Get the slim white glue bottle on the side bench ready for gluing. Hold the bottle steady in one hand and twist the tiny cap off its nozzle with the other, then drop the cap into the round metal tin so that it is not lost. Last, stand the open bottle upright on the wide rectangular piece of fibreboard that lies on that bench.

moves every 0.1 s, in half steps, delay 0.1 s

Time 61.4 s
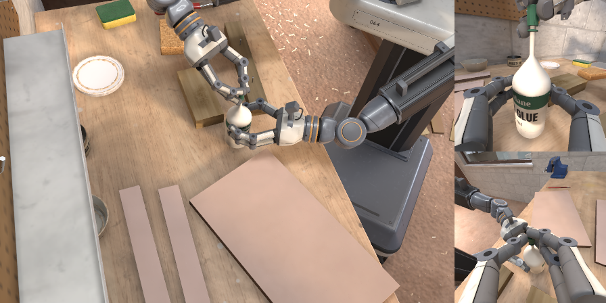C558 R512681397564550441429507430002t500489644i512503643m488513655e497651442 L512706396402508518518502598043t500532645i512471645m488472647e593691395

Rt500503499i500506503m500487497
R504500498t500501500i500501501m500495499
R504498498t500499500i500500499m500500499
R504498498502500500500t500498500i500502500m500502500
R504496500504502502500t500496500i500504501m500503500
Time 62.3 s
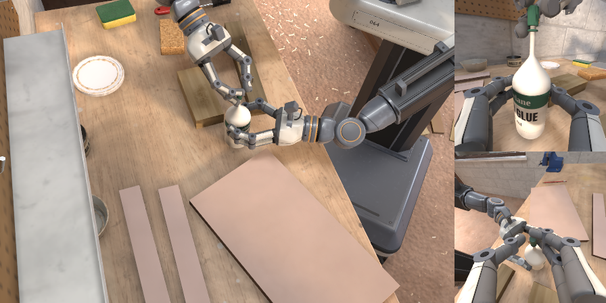C558 R513680397552560439421508440017t500481645i512511644m488520653e507644444 L512706396402508518519503598043t500532645i512471646m488472647e593691396

R512498500538572528500i500506502m500499495
R512498498540580524500t500500501i500500501
R510498496536584516500m500498498
R508500494530582508500
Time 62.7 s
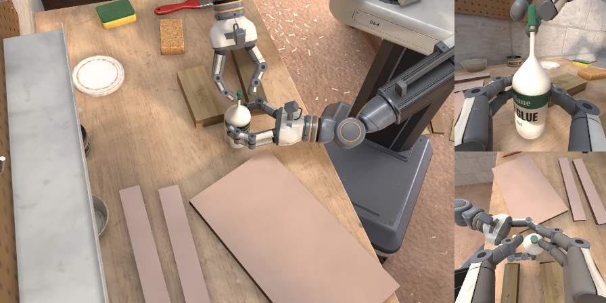C558 R514681397508582443401502490023t500480645i512520647m488520647e534635442 L512706396402508518519503598043t500532645i512471646m488472647e593691396

R506500496520570502500
R504498498510556500500
R502498498504534500500
R502498500502516500500
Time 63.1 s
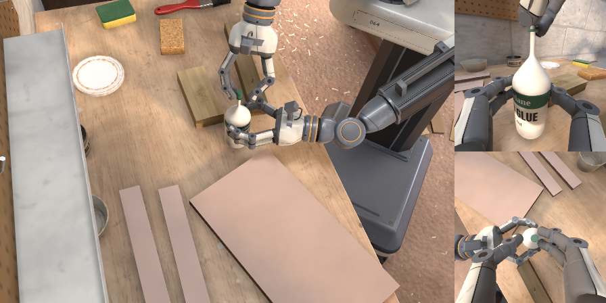C558 R514681396483588456407500536022t500480646i512519647m488519647e545633437 L512706396402508518519503598043t500532645i512471646m488472647e593691396

hold
hold
hold
R500498500t500506500i500495500m500495500
R498498500
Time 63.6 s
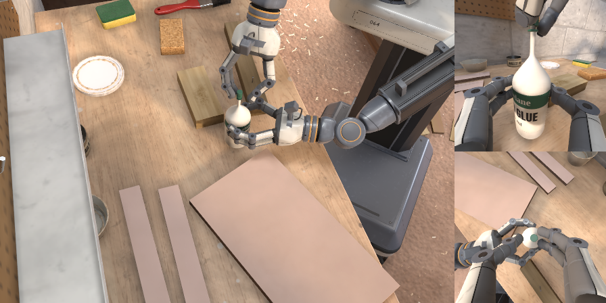C558 R514681396481588457408500539022t500480646i512519647m488519647e545633437 L512706396402508518519503598043t500532645i512471646m488472647e593691396

R498498500t500506500i500495500m500495500
Rt500506500i500495500m500494500
Rt500506500i500495500m500494500
Rt500506500i500495500m500494500
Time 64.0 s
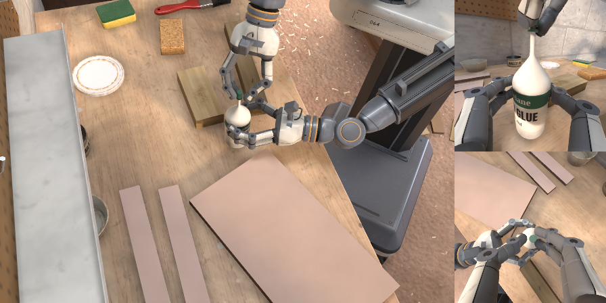C558 R513681396481588457408500539010t500487646i512514647m488514647e545633437 L512706396402508518519503598043t500532645i512471646m488472647e593691396

Rt500506500i500495500m500499500
Rt500500499i500494500m500500499
Rt500508496i500495498m500492497
R500498500498498500500t500520489i500486493m500482492
R500498502494488502500t500525486i500483490m500479490
